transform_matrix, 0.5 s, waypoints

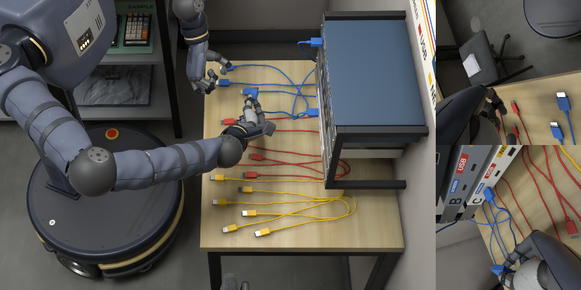R 513 68 116, -46 89 -1, 50 26 -83, 0, tips 16 38 124, 16 57 125, 7 46 63, -10 42 56, -22 42 51. L 413 105 94, 71 20 -68, 30 79 54, 19, tips 17 -23 106, 17 -71 107, 6 -44 74, -10 -40 66, -21 -39 60. Camera 886 -827 1394, -26 49 -84, 90 43 -3
right matrix: 0.731 0.499 -0.465 0.513 0.389 0.255 0.885 0.068 0.560 -0.828 -0.007 0.116; gripper: 0.000; thumb: 0.016 0.038 0.124; index: 0.016 0.057 0.125; middle: 0.007 0.046 0.063; ring: -0.010 0.042 0.056; little: -0.022 0.042 0.051
left matrix: -0.642 0.296 0.707 0.413 0.585 0.786 0.202 0.105 -0.496 0.543 -0.678 0.094; gripper: 0.019; thumb: 0.017 -0.023 0.106; index: 0.017 -0.071 0.107; middle: 0.006 -0.044 0.074; ring: -0.010 -0.040 0.066; little: -0.021 -0.039 0.060

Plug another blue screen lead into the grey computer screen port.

right matrix: 0.903 0.398 -0.164 0.539 0.110 0.154 0.982 0.072 0.416 -0.904 0.096 0.124; thumb: 0.020 0.071 0.107; index: 0.023 0.025 0.108; middle: 0.007 0.045 0.063; ring: -0.011 0.042 0.056; little: -0.021 0.041 0.052
left matrix: -0.816 0.079 0.573 0.404 0.261 0.934 0.243 0.126 -0.516 0.348 -0.782 0.076; thumb: 0.017 -0.023 0.107; middle: 0.006 -0.043 0.074; little: -0.022 -0.039 0.059
